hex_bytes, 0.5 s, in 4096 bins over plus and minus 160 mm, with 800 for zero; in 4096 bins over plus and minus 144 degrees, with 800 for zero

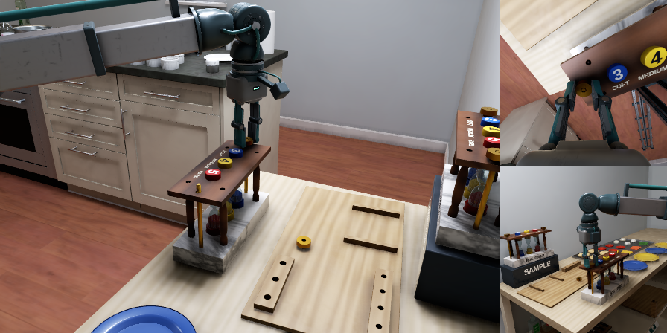R -3 319 811, 0 100 0, -72 0 -69, 25. Base. Camera 488, 1 43 90, 100 -1 0

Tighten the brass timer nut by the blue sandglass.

8038027F77FE7FFB81D4C800800800
